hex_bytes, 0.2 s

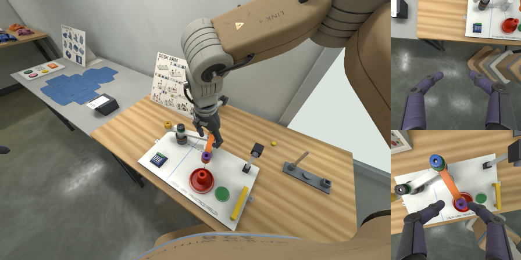R 44 392 303, 11 99 10, 67 0 -75, 44, tips 0 -30 146, 0 30 146. L -421 240 175, 13 95 27, 89 0 -45, 50, tips 0 34 146, 0 -33 147. Base. Head -13 49. Camera 1429, 0 75 66, 100 0 0

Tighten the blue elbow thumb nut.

8FD75980A7A377CAF0A668008008008008008008008008008008008009AC800800800800800800800800800800800
